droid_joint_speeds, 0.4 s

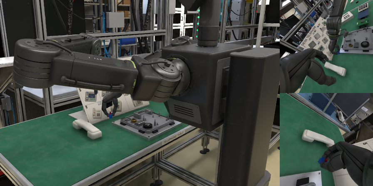R joints 96 25 -114 100 70 -35 34, 512 20 65, -1 -1 -100, 60 80 -1, 9, tips 13 29 105, 20 51 105, 6 49 106, -8 34 48, -18 35 43. L joints 121 67 -108 133 89 -56 28, 420 162 232, 0 0 -100, -76 65 0, 52, tips 13 -7 105, 20 -71 105, 5 -72 105, -8 -34 55, -18 -33 50. Torso joints 757. Base. Camera -361 742 506, 66 -69 -29, -72 -69 0

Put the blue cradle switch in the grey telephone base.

[-0.01, 0.19, 0.07, 0.56, -0.62, -1.07, 1.66, 1.00, 0.000, 0.000, 0.000, 0.000, 0.000, 0.000, 0.000, 0.000, 0.000, -0.002, 0.002, 0.001, 0.000, 0.000, 0.000, 0.00, 0.00, 0.00, 0.00, 0.00, 0.00, 0.00, 0.35, 0.000, 0.000, 0.000, 0.000, 0.000, 0.000, 0.000, 0.000, 0.000, 0.000, 0.000, 0.000, 0.000, 0.000, 0.000, 0.000, 0.000, 0.000, 0.000]
